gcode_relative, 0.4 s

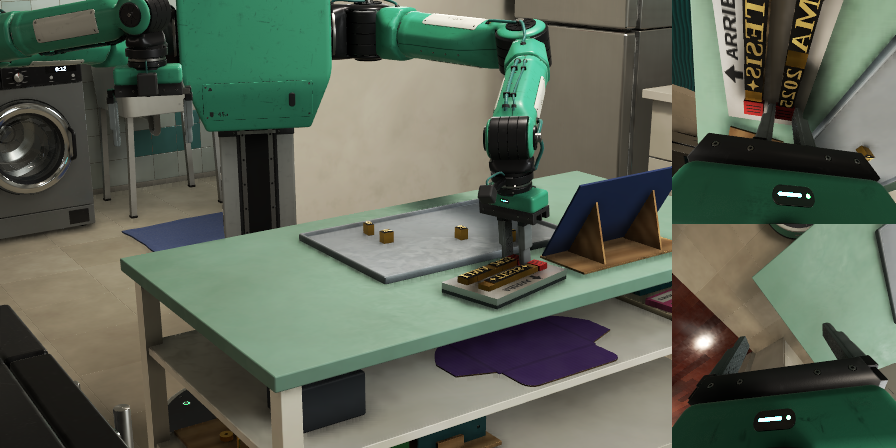R 571 -200 1101, 0 0 -100, 0 100 0, 110. L 699 404 893, -7 10 -99, -80 -61 0, 25. Base. Camera 2295 -89 1450, -95 11 -29, 12 99 -2

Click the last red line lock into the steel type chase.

T1 G91 G1 X1.1 Y0.2 Z-0.6
T2 G91 G1 X0.9 Y0.6 Z14.1 A0.0 B0.0 C0.0 S0.0
